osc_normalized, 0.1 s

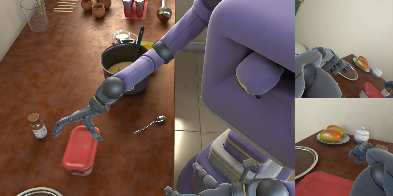R 598 -331 851, 45 36 -82, 69 -72 7, 83, tips 17 -30 91, 26 112 93, 7 112 93. L 483 19 946, 6 -96 -28, -100 -7 2, 83, tips 17 11 104, 26 -92 107, 7 -92 107. Camera 768 208 1597, -45 -52 -73, -76 65 0

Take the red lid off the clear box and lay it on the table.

[0.009, 0.008, -0.026, 0.000, 0.000, 0.000, -1.00, 0.000, 0.000, 0.000, 0.000, 0.000, 0.000, 0.000, 0.000, 0.000, 0.016, -0.066, -0.123, 0.069, -0.009, -0.030, -1.00, 0.000, 0.000, 0.000, 0.000, 0.000, 0.000, 0.000, 0.000, 0.000]
